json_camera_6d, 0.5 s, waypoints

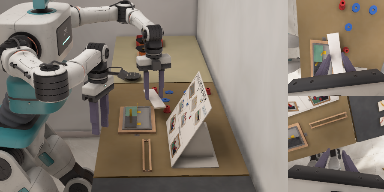R -145 103 1597, 1 92 39, -41 36 -84, 51. L 40 -2 1926, 1 92 39, 97 -11 22, 45. Base. Camera 822, -1 -92 -39
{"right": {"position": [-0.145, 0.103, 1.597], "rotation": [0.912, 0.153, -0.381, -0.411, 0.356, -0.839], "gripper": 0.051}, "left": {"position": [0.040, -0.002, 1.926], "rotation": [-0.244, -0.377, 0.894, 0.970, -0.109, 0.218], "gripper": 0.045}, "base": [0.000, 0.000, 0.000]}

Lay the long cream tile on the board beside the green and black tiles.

{"right": {"position": [-0.145, 0.103, 1.597], "rotation": [0.912, 0.152, -0.381, -0.410, 0.356, -0.840], "gripper": 0.051}, "left": {"position": [0.001, 0.023, 1.870], "rotation": [-0.014, -0.386, 0.922, 1.000, -0.018, 0.007], "gripper": 0.035}, "base": [0.000, 0.000, 0.000]}
